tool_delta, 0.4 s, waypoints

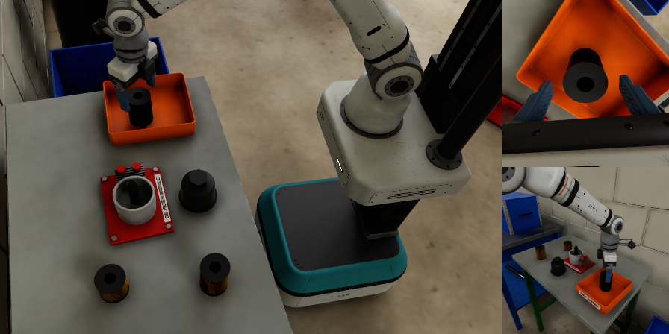R -183 813 750, 0 100 1, 50 -1 87, 84. Camera 906, 8 82 57, 100 -10 0

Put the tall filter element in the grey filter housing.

R449464468
